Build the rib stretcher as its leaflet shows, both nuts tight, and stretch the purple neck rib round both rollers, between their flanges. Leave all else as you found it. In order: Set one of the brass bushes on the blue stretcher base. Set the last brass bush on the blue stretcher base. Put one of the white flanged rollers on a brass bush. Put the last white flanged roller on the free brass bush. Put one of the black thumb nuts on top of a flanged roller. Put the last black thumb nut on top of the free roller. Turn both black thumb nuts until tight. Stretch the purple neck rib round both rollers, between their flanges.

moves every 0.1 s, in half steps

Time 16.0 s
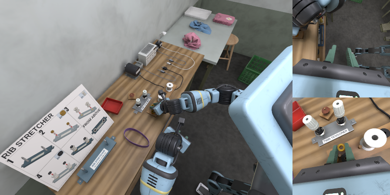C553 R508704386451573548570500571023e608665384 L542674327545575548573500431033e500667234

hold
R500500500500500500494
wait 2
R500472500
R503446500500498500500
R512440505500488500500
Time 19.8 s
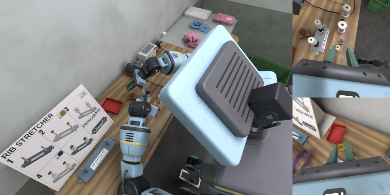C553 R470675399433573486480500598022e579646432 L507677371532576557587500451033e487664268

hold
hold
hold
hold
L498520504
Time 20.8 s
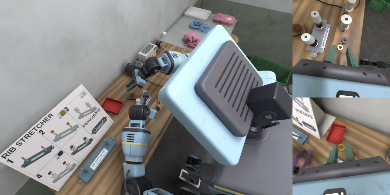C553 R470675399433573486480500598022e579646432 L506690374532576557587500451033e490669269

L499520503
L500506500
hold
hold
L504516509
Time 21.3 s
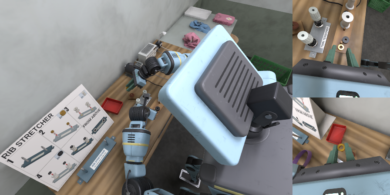C553 R470675399433573486480500598022e579646432 L506693375532576557587500451033e490670269

L509530516
L509532516
L507526514502500499500
L508524511
L507520510
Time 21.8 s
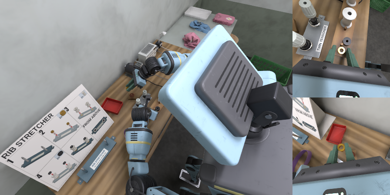C553 R470675399433573486480500598022e579646432 L509701379532575557587500451033e494673271

L505512507
hold
hold
L500500500500500500485
hold
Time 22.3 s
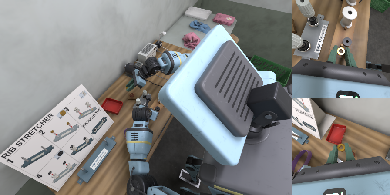C553 R470675399433573486480500598022e579646432 L509702380532575557587500451023e494673272

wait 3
L500500500500500500494
hold
hold
L500474500
L495450496500498500500
L477446477500486500500
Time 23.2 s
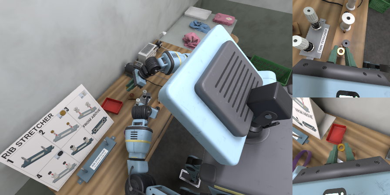C553 R470675399433573486480500598022e579646432 L509697379532575557587500451023e493671272

L456456455500472500500
L441468436500464500500
R499500496 L433478428500460500500
R496500476 L430484424500456500500e487512421
R489500452 L430484424500456500500
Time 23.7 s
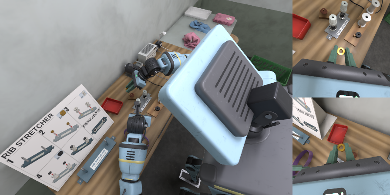C553 R469675395433573486480500598022e578646432 L491688360507575565599500488023e486672253

R481500428 L429486423499456498500
R477502411 L429486423499456498500
R478500406 L429484423500456500500
R478500406 L429484423498458501500
R477500404e437506461 L431484421498458501500
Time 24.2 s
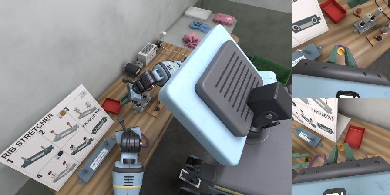C553 R463676370433573486481500598022e564650424 L471683338480576562595500530023e485672234

R477500404 L431484421500456500500
R478500406502498499500 L431484421500456500500
R478502406 L430484420500456500500
R478500406500500500500 L431484419500456500500
R477500404 L431484419498456501500
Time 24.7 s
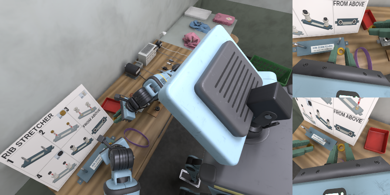C553 R457676344433573486480500598022e546652410 L452679316456575549574500567023e486670220

R478500406e447496437 L431484419498456501500
R480500414 L433484418500458500500
R485500433 L434484419500458500500
R490500454 L440486425500460500500
R496500476 L451488439498468501500
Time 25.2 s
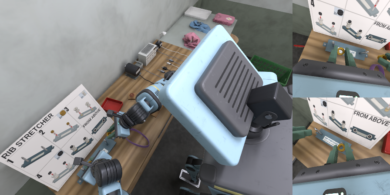C553 R453675325433573486480500598022e535651395 L434674294441575529543499590023e487666211

R500500493 L466492458498478501500
R500500500 L482494478500488500500
L495498493500496500500
hold
hold
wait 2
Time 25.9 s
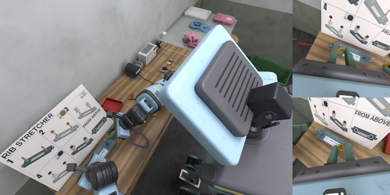C553 R453676325433573486480500598022e535651394 L431674290439575524536500593023e487665210

R501514502 L498514501
R501528502 L498528501
R501532502 L497532499
R501526502 L497526499
R502514499 L498514501
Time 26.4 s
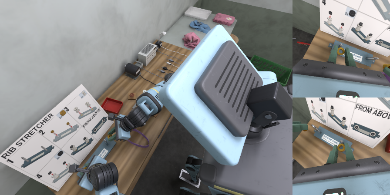C553 R453682325433573486480500598022e536655394 L430680290439575524536500593023e488667209

hold
R500500500 L500500500
R500500500502500499500
hold
hold
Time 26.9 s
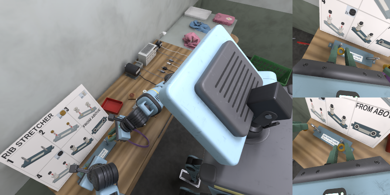C553 R453682325433573487480500598022e536655394 L430680290439575524536500593023e488668209

R476500497 L479498508
R457500494 L460500516
R461506493 L463508513
R475514495 L479516508
R489520498 L491518504500500500500
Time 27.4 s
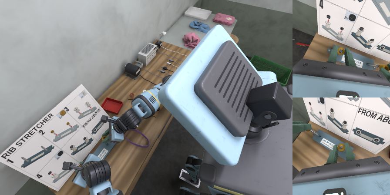C553 R446684323434574487480500598022e533654389 L423682292439575524536500593023e487668213

R497522499 L498522501
R500524500 L500524500
R500526500 L500526500
R501532502 L502532499
R501540502 L500542500
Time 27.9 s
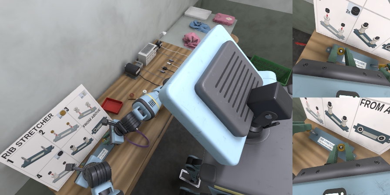C553 R445691323434574487480500598022e534658388 L423689293439576524536500593023e489670213

R500548500 L500548500
R500550500 L500550500
R500542500 L500542500
R501528502 L500528500
R501514502 L500514500
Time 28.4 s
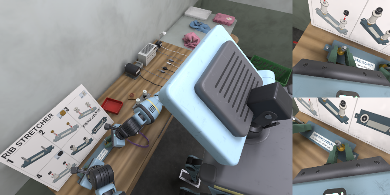C553 R445702323433573487480500598022e536663387 L423701293439576524536500593023e492674213

hold
hold
R500502500500500500512 L500502500499500498512
hold
hold
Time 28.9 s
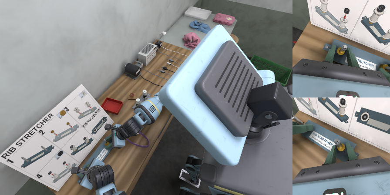C553 R445703323433573486480500598034e536664387 L423701293439576523536500593035e492675213

L500498500
R508488502e498488508 L508486497
R521468505 L520464494
R533450519500502500500 L539450500501504502500
R543446541500506500503 L560450519500512500503
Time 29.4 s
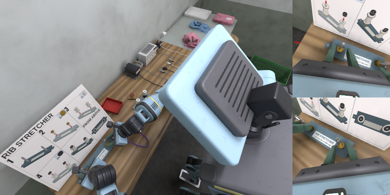C553 R449697325433573487481500598034e537661391 L427695292439575524537500593035e492673211

R547446560499510498506 L573454539500518500504
R547452575501514497500 L580458556500522500500e487494516
R547458582501516497500 L581464561499526498503
R547458585501516497500 L582464562500526500500
R548460586499514498506e548476562 L583464564500526500500
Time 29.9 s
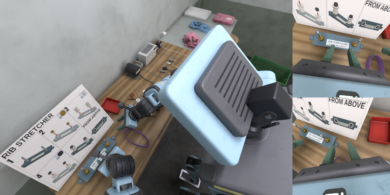C553 R462683346433574496493500600040e547657408 L449683306445575537556500583042e489672216

R549468588499514498500e555476562 L580466569500526500500
R551476591501516497503e559482557 L572472576500528500505
R551482591501516497500e564486553 L565476584502530499500
R551488591499518498504e567486551 L556482590502530499504
R551492591499518498500 L548486598500532500500
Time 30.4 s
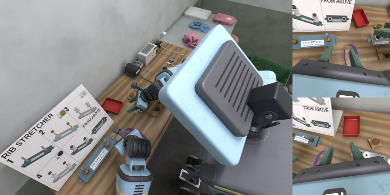C553 R476677371434575505508500600053e564651424 L468676328457575550576500565051e485672233

R551496591502516499503 L539492602500534500503
R550500589502516499500 L527496605500534500500
R542504575499514498500 L521500604502530499503
R533502558499510498500 L517502602502530499500
R521500537500506500500 L513502589501526502500
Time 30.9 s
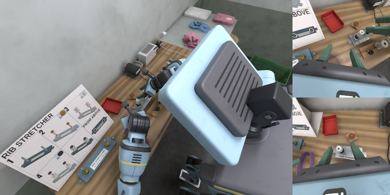C553 R489677393436576514522500598056e583648433 L477675357475575561592500538057e484668255

R507502514 L510502566501520502500
L505502543502512499500
hold
hold
L499500498
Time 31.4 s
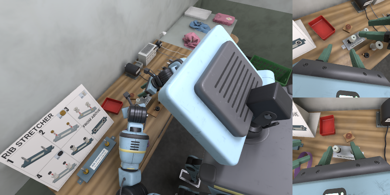C553 R489677394436575515523500597056e585648433 L478675367481575563596500529057e485666262

L500500500
B498499495
B493495482
B487490465
B481485450
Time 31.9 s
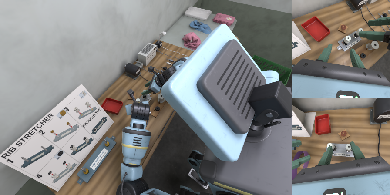C553 R498677401437576518528500596056e596648434 L485675374485575564597499524057e487666269

B477483442
R503498500500500500500 B476483440
B479485445
B484488457
B490492473
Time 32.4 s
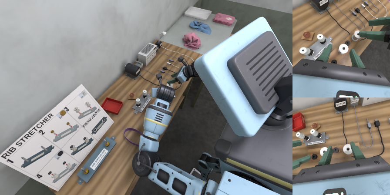C553 R536677420442575530546500589056e640648434 L518675397497575566600500505057e500666295

hold
hold
hold
hold
hold
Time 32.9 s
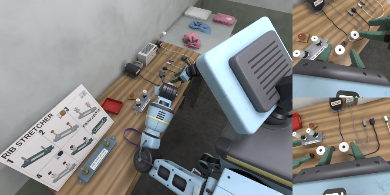C553 R541677422443576532549500587056e643648433 L522675399499575566600500502057e501666296

R502500501
hold
hold
hold
L501526498
